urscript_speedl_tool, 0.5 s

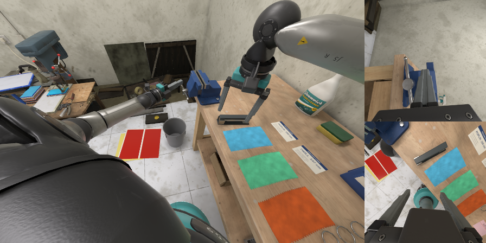R 170 290 276, 0 100 0, 84 0 -55, 80. L -10 366 569, 71 1 70, 0 -100 1, 0. Camera 1259, 0 77 63, 100 0 0

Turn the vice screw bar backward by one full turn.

speedl(in_tool([0.000, 0.000, 0.000, 0.00, 0.00, 0.00]), a=5) # right
rq_move(0) # right
speedl(in_tool([0.033, -0.064, 0.055, 0.00, 0.00, 0.00]), a=5) # left
rq_move(255) # left
